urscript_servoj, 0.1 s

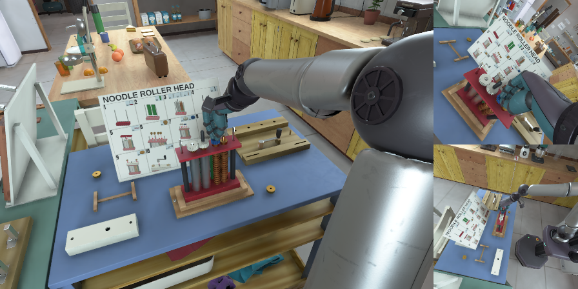R joints 42 21 35 92 13 37 -41, 591 -60 228, 3 1 -100, 94 34 3, 0, tips 15 39 123, 21 52 124, 4 52 123, -13 51 122, -28 53 110. Torso joints 606. Base. Camera 42 121 645, 75 -25 -61, -34 -94 -3
servoj([0.7344, 0.3716, 0.6046, 1.6050, 0.2267, 0.6521, -0.7149])
rq_move(255)
set_thumb([0.015, 0.039, 0.123])
set_index([0.021, 0.052, 0.124])
set_middle([0.004, 0.052, 0.123])
set_ring([-0.013, 0.051, 0.122])
set_little([-0.028, 0.053, 0.110])
set_torso([0.606])
set_base([0.000, 0.000, 0.0000])

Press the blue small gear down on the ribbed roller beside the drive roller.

servoj([0.7324, 0.3855, 0.6039, 1.6101, 0.2224, 0.6509, -0.7220])
set_thumb([0.016, 0.043, 0.122])
set_middle([0.004, 0.054, 0.125])
set_little([-0.028, 0.052, 0.110])
set_base([0.000, 0.000, 0.0001])
